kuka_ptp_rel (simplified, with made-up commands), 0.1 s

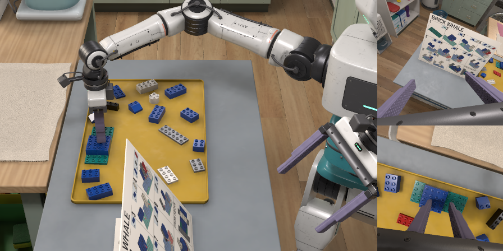R joints -4 101 -14 61 -72 80 20, 315 -720 51, 0 0 -100, -79 -61 0, 43. L joints 108 21 -75 86 96 -73 43, 541 -53 323, 38 -53 -76, -51 -81 30, 128. Torso joints 342. Base. Camera 1401 172 1185, -68 -38 -62, -49 87 1

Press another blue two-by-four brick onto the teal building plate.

R: PTP_REL {A1 4.73, A2 2.45, A3 -7.73, A4 3.14, A5 2.60, A6 -2.27, A7 -3.30}
